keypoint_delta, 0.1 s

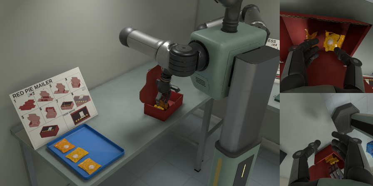R 381 918 1672, -1 99 -17, 39 -15 -91, 30, tips 0 -25 145, 23 23 147, 0 23 146, -23 23 147. L 149 978 1510, -11 99 7, -54 0 -84, 42, tips 0 31 145, 23 -29 147, 0 -29 147, -23 -29 146. Base. Camera 1051, 1 52 85, 100 -2 0

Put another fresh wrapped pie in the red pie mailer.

R500500500500500500500500500t500499500m500500500r500500500 L503471499498499495503500503t500501500i500499500m500500500r500500500 B500500500
